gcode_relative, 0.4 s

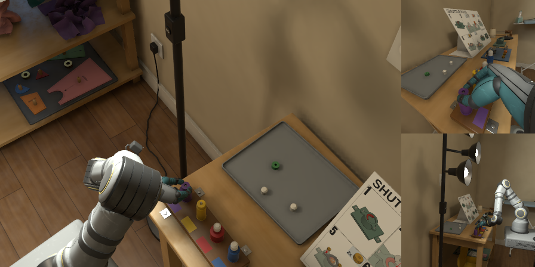R 411 80 81, 77 5 -64, 7 -100 0, 7, tips 13 25 104, 13 52 105, 5 38 53. Base. Camera 33 -413 1214, 37 43 -83, 76 -66 0

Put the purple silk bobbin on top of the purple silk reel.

G91 G1 X0.6 Y-0.5 Z-8.5 A0.0 B0.0 C0.0 S0.0
